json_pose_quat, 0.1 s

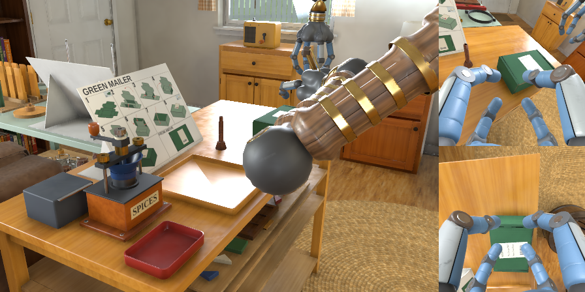R 646 -549 220, 3 0 -100, -65 76 -2, 60, tips 0 -40 179, 40 0 179, 0 39 179, -40 0 179. L 553 -156 208, 65 -62 -44, -3 -60 80, 60, tips 0 39 179, 40 0 179, 0 -40 179, -40 0 178. Base. Camera 166 997 537, 46 -81 -37, -87 -49 0
{"right": {"position": [0.646, -0.549, 0.220], "rotation": [0.013, -0.348, 0.937, -0.004], "gripper": 0.060, "thumb": [0.000, -0.040, 0.179], "index": [0.040, 0.000, 0.179], "middle": [0.000, 0.039, 0.179], "ring": [-0.040, 0.000, 0.179]}, "left": {"position": [0.553, -0.156, 0.208], "rotation": [0.422, 0.837, 0.141, 0.318], "gripper": 0.060, "thumb": [0.000, 0.039, 0.179], "index": [0.040, 0.000, 0.179], "middle": [0.000, -0.040, 0.179], "ring": [-0.040, 0.000, 0.178]}, "base": [0.000, 0.000, 0.000]}

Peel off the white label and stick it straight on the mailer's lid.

{"right": {"position": [0.646, -0.558, 0.225], "rotation": [0.013, -0.348, 0.937, -0.006], "index": [0.040, 0.000, 0.178], "middle": [0.000, 0.040, 0.179]}, "left": {"position": [0.553, -0.156, 0.209], "thumb": [0.000, 0.040, 0.179]}}
